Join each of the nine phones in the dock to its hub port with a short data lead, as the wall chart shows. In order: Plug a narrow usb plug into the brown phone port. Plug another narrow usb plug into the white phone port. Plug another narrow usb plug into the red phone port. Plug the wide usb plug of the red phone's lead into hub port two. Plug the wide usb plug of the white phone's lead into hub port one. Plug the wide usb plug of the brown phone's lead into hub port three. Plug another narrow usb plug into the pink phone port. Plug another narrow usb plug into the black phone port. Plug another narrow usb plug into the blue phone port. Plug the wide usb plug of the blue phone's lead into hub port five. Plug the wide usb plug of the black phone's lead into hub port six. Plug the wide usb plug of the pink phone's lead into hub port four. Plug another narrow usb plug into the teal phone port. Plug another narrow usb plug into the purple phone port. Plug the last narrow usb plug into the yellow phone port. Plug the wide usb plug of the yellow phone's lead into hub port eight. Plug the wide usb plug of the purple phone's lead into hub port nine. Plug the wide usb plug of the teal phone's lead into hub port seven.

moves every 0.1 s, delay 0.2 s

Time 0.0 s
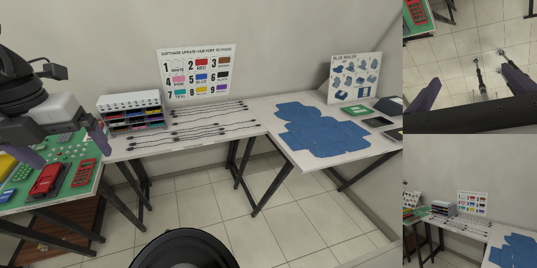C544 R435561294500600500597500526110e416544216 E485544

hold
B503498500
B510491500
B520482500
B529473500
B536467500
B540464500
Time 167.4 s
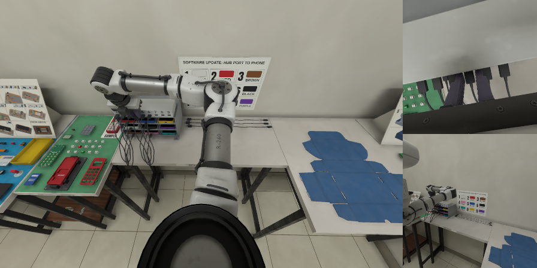C549 R423615376501594535600499499021e511562335 E500549

R501470480504501500500
R507469475507503500509e510478493
R528478479507507501500e527479489
R551490487505512500500
R565500494502515500500
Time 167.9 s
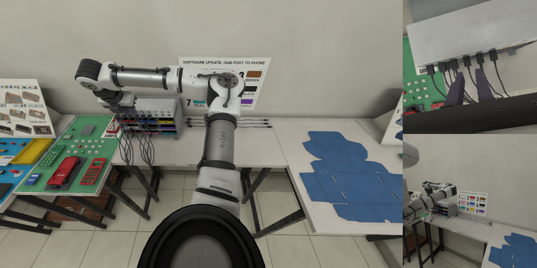C549 R425602368501591542600500497021e514555333 E500549

R569505497501516500500e551501481
R569507499501516500500e552501477
R569507499501516500500e549502474
R569508500500516500500e546504472
R569509503500517499500e544504470
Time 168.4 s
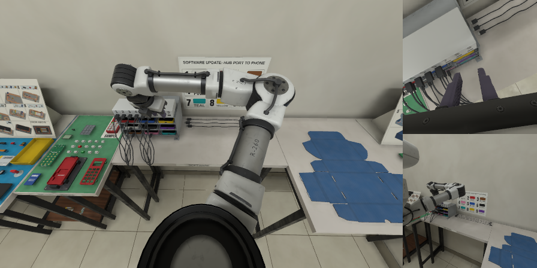C549 R459603365512589544596502471030e539553324 E500549

R568510508500518499500e538505471
R567512512500518499500e533506472
R565513516500519499500e528507475
R563514519501519499500e522508479
R563515521501519499500e518508482
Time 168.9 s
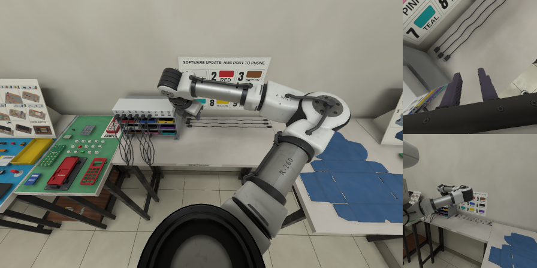C549 R494608369526589539582502443030e560555309 E500549

R563515521501519500500e514508485
R563514520500520500500e512510488
R562514520500520499500e509509491
R562515520501519499500e506508494
R562515521501519499500e504510497
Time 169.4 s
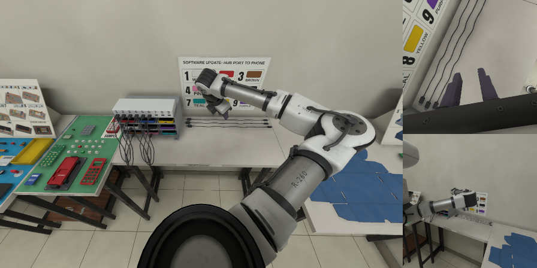C549 R527616379538588528557502418030e569560300 E500549

R562515521501519499500e502510500
R562515520500519499500e499511504
R561515520500519499500e496513508
R560515520501519499500e493512511
R555515518501516499500e491512514
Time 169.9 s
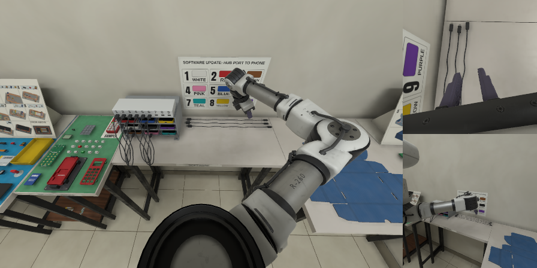C549 R560624390547588513525501403030e571565299 E500549

R550516515500513499500e490513513
R542518511500509499500e491513512
R536520507501506499500
R531522505501503500500
R527523503501501500500
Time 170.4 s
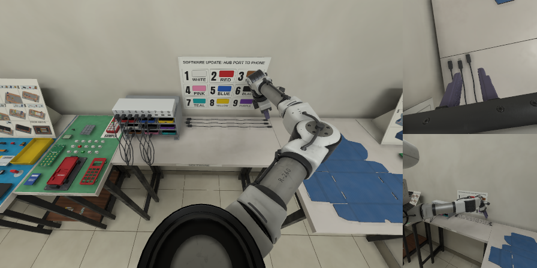C549 R586633397549587501500501400030e567572306 E500549

R521519502
R515514501
R508507501
hold
hold
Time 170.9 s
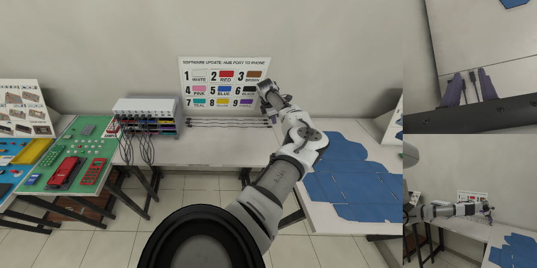C549 R598642398549587501498502400030e566579307 E500549

hold
R497510499499498500491
R495520499498497499500
R495523499498497499500e498508502
R497519500e498505501
R499516500500499500500
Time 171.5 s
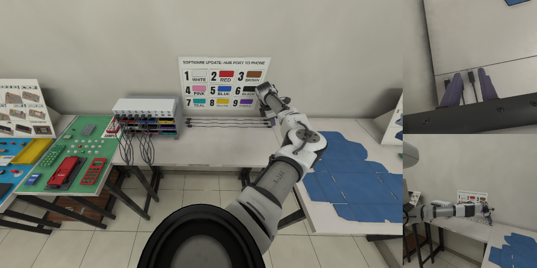C549 R597646398550587501501500400024e565582307 E500549

R500515500
R500509500
R500503500500500500479
hold
hold
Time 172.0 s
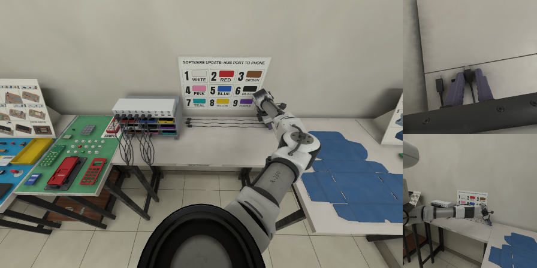C549 R597654398550586501503500400021e565585308 E500549

hold
hold
hold
hold
hold
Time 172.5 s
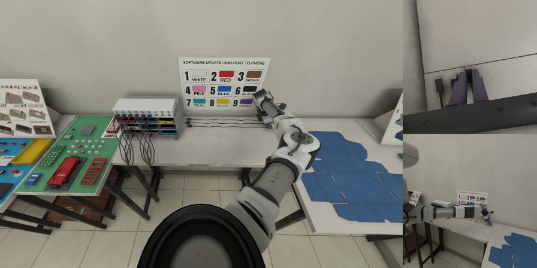C549 R597654398550586501503499400011e565585308 E500549

R500486501501496500500
R499468501501492500500
R500447498500487500500
R498438495500481499500e520463474
R497434491501475497500e524458462
R496435486501471496500e524461455
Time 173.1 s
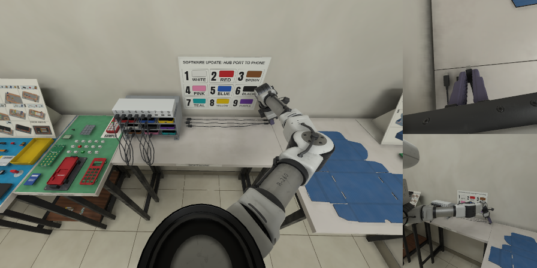C549 R596642398550586507513500401011e569579303 E500549

R494440482502468496500e523467449
R493446481503466496500e520472446
R492449480503466496500
R492450479504466496500
R491450478505466497500
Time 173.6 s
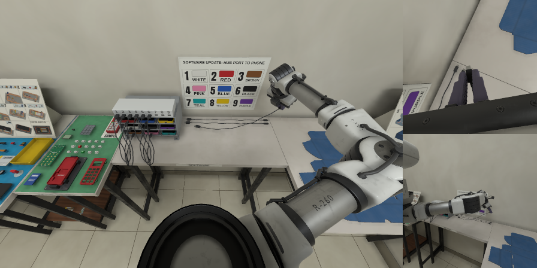C549 R594611390545582535561500421011e581560280 E500549

R490450478505466498500e508498452
R489450479505466498500e505500460
R489451480505466499500e504506469
R490453483505469500500e504512481
R492457487505472500500e503512493
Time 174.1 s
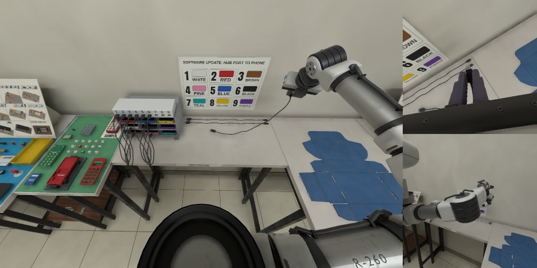C549 R589585379519577561595499470011e586556254 E500549

R492459491505475500500e501506501
R491460493504476501500
R490459495504476501500
R490460497504476501500
R487466498503477501500e496491524
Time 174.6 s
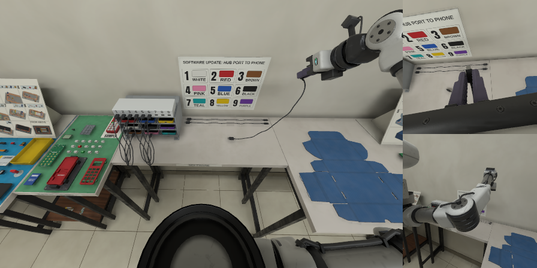C549 R584562372487572568598500519011e587560251 E500549

R482474498501476500500
R474486495499474499500
R466498493498471498500
R457512491496469496500e495504525
R451522490496468495500e496506523
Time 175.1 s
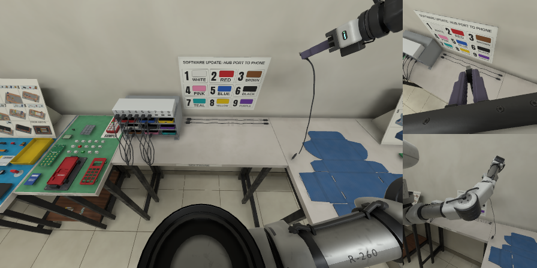C549 R575546370457570558580500560011e585558264 E500549

R445528489496469493500e496509521
R441529490496472493500e495510522
R437526493496481494500e496508517
R436522497497490495500e497506512
R437523500498499496500e498504508
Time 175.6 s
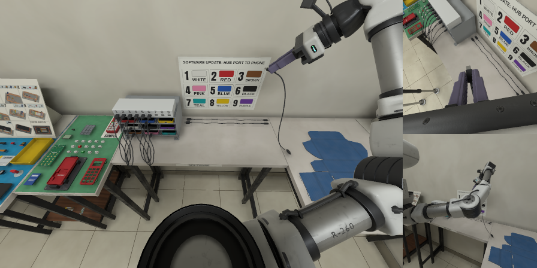C549 R549557365442578524537499593011e582561275 E500549

R439528502499505497500e499506505
R442534503499511497500e500505502
R446540503499515497500e500503501
R448543503499517498500e499501503
R450545503499517498500e496497508
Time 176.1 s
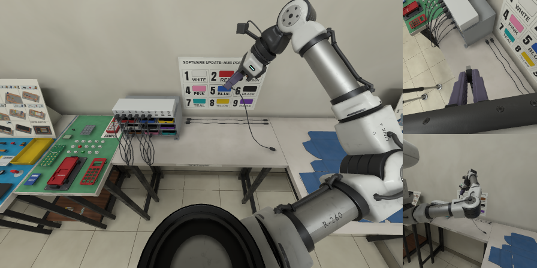C549 R517572365448583520535500594011e581564279 E500549

R451546504498518498500e493494514
R451547504498519499500e489491520
R452548504499520499500e485487525
R454549503499521499500
R456551503500523499500
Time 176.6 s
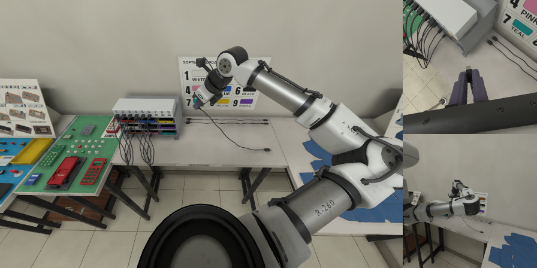C549 R490595366459586531562500579011e578562285 E500549

R458552504500526499500
R461554504500528500500
R464554504500528500500
R468550504501527500500
R474543505501524499500e455523540
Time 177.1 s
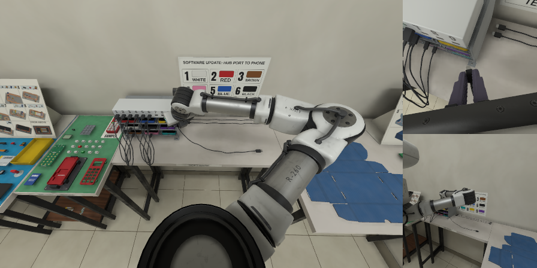C549 R468622367477587544588499547011e564559306 E500549

R481536507501520500500e464521529
R487531510501517500500e469520522
R492525510500514500500
R495518509500510500500
R498510506500506500500
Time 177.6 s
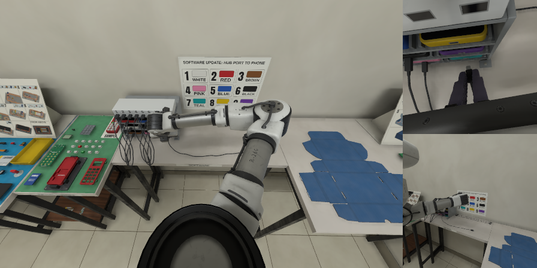C549 R455644370497586550600499509011e544571325 E500549

R499503502
hold
hold
hold
hold
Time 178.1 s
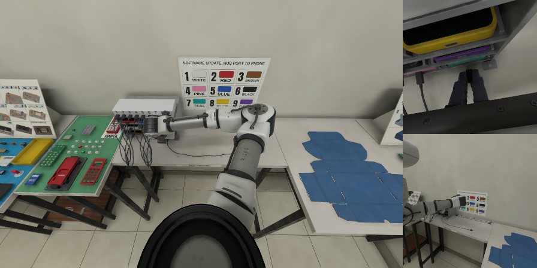C549 R454649373502586550600499499011e540576327 E500549

R500500501
R499500502
R499500504
R499500504
R500500504
R500500504
R500500505
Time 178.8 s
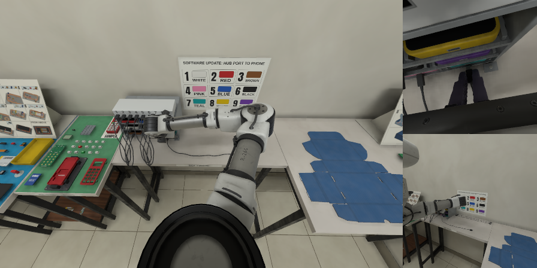C549 R454649374502586550600498499011e539576328 E500549

R500500505
R500500505
R500500506
R500500507
R500500508
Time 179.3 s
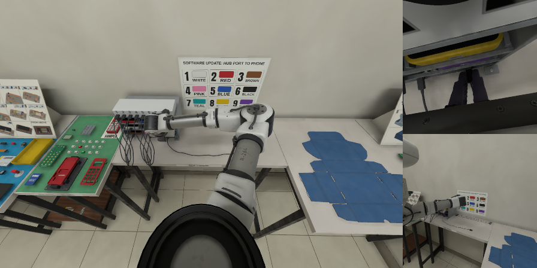C549 R454649376502587550600498499011e539576328 E500549

R500500509
R500500508e500497500
R500500509
R500500511
R500500512
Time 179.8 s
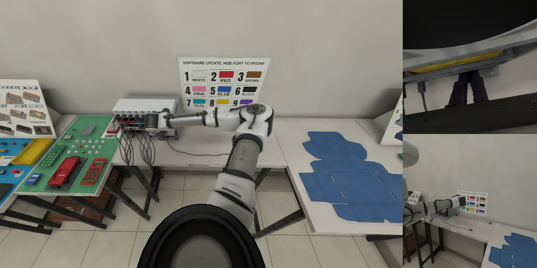C548 R454649377502587549600498499011e538575328 E500549

R500501501501500500500
R500501501502500500500
hold
hold
hold
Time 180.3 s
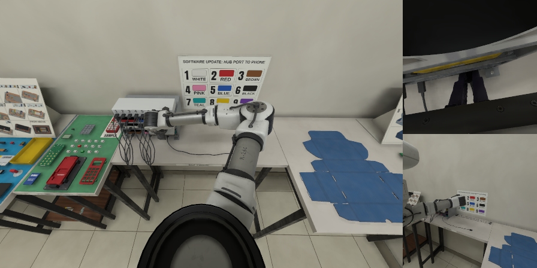C549 R454648377502587549600498499011e538574328 E500549

hold
R500500500
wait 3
R500500500500500500510
R500500501501500500509
R500500501501500501500
R500500500501500501500
hold
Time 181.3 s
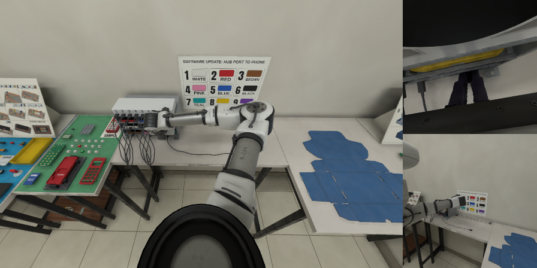C549 R454648377502587550600498499016e538574328 E500549

R500500500
R500498499
R500489492
R500478485
R499468481498500500500e505480496
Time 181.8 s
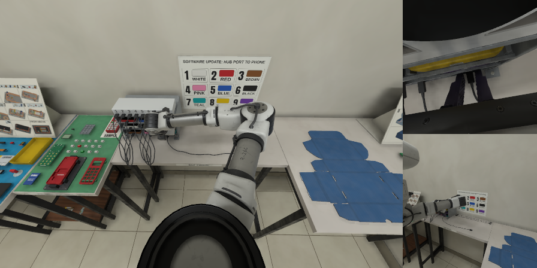C549 R454648377502586550600499499020e539575328 E500549

R502461481496501501510e506477494
R513457480495506502500e513476489
R528459482496513502500e523477483
R548476489498522501500e528485479
R563494497500529500500e531495477
